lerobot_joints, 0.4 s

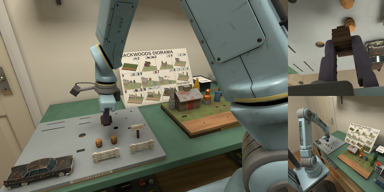R joints -43 25 -16 118 13 42 88, 428 244 112, 0 14 -99, -100 -1 0, 19. Torso joints 518. Base. Camera -37 245 370, 88 -26 -39, -29 -96 -3
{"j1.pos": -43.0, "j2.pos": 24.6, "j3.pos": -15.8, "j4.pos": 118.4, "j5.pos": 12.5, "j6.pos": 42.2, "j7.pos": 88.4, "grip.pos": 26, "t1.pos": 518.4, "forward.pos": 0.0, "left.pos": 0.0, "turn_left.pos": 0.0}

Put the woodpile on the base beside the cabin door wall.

{"j1.pos": -31.0, "j2.pos": 20.8, "j3.pos": -17.0, "j4.pos": 122.8, "j5.pos": 11.9, "j6.pos": 43.5, "j7.pos": 74.8, "grip.pos": 21, "t1.pos": 518.4, "forward.pos": 0.0, "left.pos": 0.0, "turn_left.pos": 0.0}
